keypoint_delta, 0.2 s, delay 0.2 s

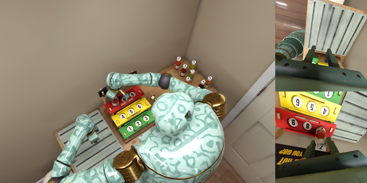R -152 1149 619, -13 99 7, -45 0 -89, 40. L -259 1184 377, 1 100 0, -56 1 83, 39. Base. Camera 2168, -1 87 49, 100 1 0

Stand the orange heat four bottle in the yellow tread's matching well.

R515457501505500501498500505 L500500500 B500500500
